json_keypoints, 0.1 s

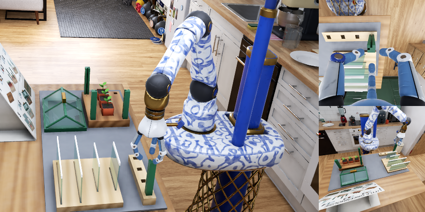R 358 351 1069, 0 0 -100, 50 86 0, 42, tips 0 -29 146, 25 14 147, -25 14 147. Base. Camera 709 1489 1873, -27 -85 -46, -96 24 12
{"arm": {"points": [358.8, 351.4, 1188.8, 342.9, 324.3, 1069.0, 374.0, 377.6, 1068.7], "thumb": [0.0, -28.7, 146.3], "index": [25.4, 14.4, 146.7], "middle": [-24.9, 14.2, 146.6]}, "base": [0.0, 0.0, 0.000]}

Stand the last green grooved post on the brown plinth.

{"arm": {"points": [359.4, 350.7, 1177.6, 343.6, 323.4, 1057.7, 374.3, 377.1, 1057.4], "thumb": [0.0, -28.8, 146.2], "index": [25.5, 14.3, 146.7], "middle": [-25.4, 14.0, 146.5]}, "base": [0.0, 0.1, 0.000]}
